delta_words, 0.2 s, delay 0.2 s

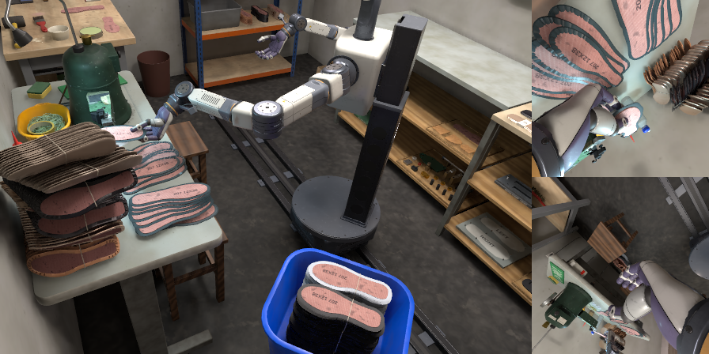R 15 793 1869, -83 -2 -55, -9 99 11, 47, tips 15 16 124, 21 78 125, 4 78 125, -12 78 122, -27 80 110. L -386 788 1113, -84 -14 -53, 4 -98 19, 0, tips 15 -38 124, 21 -54 126, 5 -52 124, -12 -49 121, -28 -50 110. Base. Camera 1706, 4 65 76, 100 -6 0

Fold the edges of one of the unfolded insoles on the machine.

R right 0 open 1t500500500i500500500m500500500r500500500 L left 1 up 1 away 2 tipaway 0t500487496i500508497m500502499r500502499l500500500 B500500500
